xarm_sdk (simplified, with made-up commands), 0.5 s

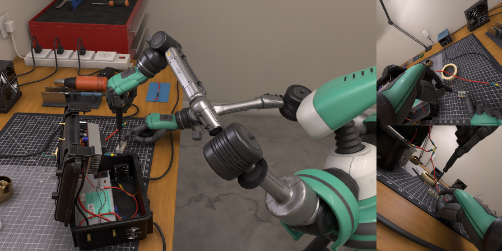R 665 334 -8, 35 39 -85, 56 64 52, 0, tips 33 78 94, 29 110 121, 5 40 64, -10 37 59, -22 37 55. L 657 408 157, 8 7 -99, -48 -87 -10, 2, tips 16 -37 124, 16 -63 125, 7 -45 63, -10 -42 56, -22 -42 51. Camera -68 869 685, 58 -58 -56, -69 -72 3
right.set_servo_cartesian([665.1, 333.6, -7.6, 148.4, 0.0, 138.6])
right.set_gripper_position(0)
right.move_thumb(32.6, 77.9, 94.2)
right.move_index(29.2, 110.1, 120.8)
right.move_middle(5.4, 40.4, 64.2)
right.move_ring(-10.2, 37.3, 58.9)
right.move_little(-22.2, 37.1, 54.7)
left.set_servo_cartesian([656.5, 407.9, 157.2, -174.3, -1.8, -28.8])
left.set_gripper_position(19)
left.move_thumb(16.1, -37.1, 123.7)
left.move_index(16.4, -63.1, 125.3)
left.move_middle(6.8, -45.4, 63.1)
left.move_ring(-10.4, -42.5, 56.1)
left.move_little(-21.9, -41.6, 51.2)

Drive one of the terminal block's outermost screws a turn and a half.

right.set_servo_cartesian([665.1, 334.2, -10.4, 148.9, 0.2, 138.6])
right.move_thumb(31.9, 78.4, 94.0)
right.move_index(28.9, 104.2, 122.7)
right.move_middle(5.4, 40.4, 64.1)
right.move_ring(-10.2, 37.4, 58.7)
right.move_little(-21.7, 36.8, 55.1)
left.set_servo_cartesian([656.2, 406.9, 154.7, -172.6, 3.1, -83.5])
left.set_gripper_position(0)
left.move_thumb(18.5, -55.1, 116.7)
left.move_index(18.6, -42.8, 117.8)
left.move_middle(6.7, -44.6, 63.7)
left.move_ring(-10.2, -42.4, 56.1)
left.move_little(-21.3, -41.1, 51.9)
